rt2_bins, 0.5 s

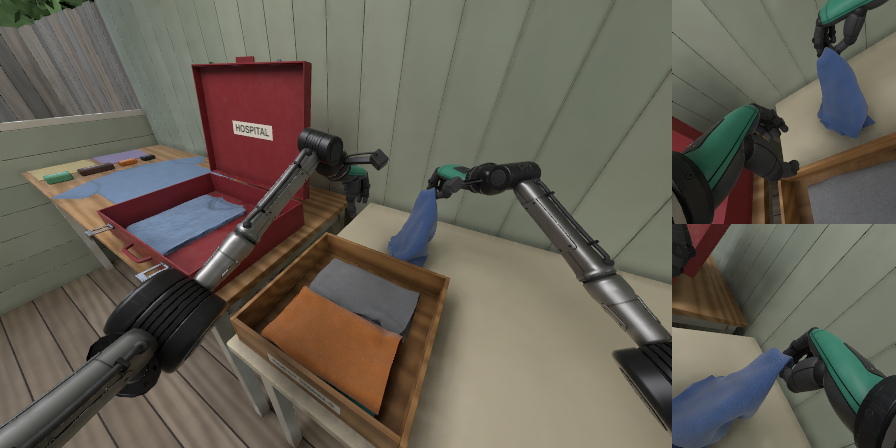R 730 -275 200, 43 9 -90, 86 24 44, 0, tips 14 48 120, 18 61 126, 3 59 124, -13 54 122, -27 56 110. L 668 -56 206, 9 -13 -99, -89 44 -14, 49, tips 15 -15 124, 21 -79 125, 4 -79 125, -13 -80 121, -28 -81 110. Base. Head 0 25. Camera 161 0 489, 83 0 -56, 0 -100 0

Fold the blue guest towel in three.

0 115 121 182 135 113 120 255 128 128 128 128 128 128 128 128 128 128 128 128 128 128 128 128 128 128 128 128 128 124 128 128 128 128 128 128 128 128 128 128 128 128 128 128 128 128 128 128 128 128
